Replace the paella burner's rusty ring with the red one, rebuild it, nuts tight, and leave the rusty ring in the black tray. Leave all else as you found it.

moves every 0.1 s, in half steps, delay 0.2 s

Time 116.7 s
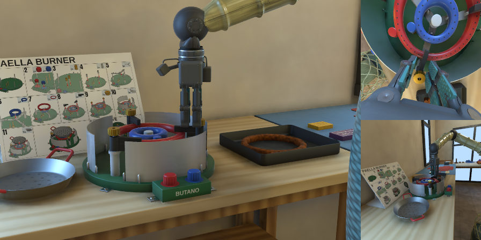C513 R511571559500600500508500600031e624478576

R536498502
R511498513
R480500516
R456502509
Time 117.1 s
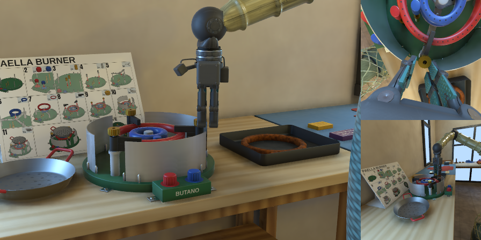C513 R521571559500600500508500600031e634477577

R442502509
R445500508
R464500496
R488500484
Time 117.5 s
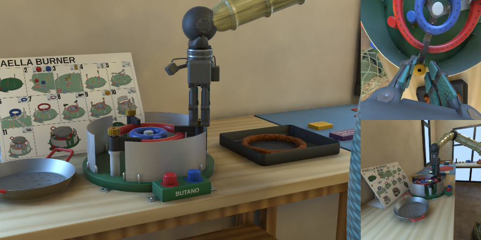C513 R514571561501600499508501600032e627478577

R520500484
R545498489
R557498488
R553498491
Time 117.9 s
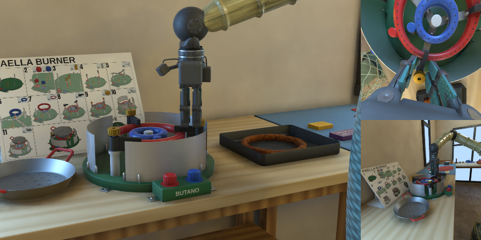C513 R511571559500600500508500600031e624477576

R535498503
R511498513
R481500514
R456502509
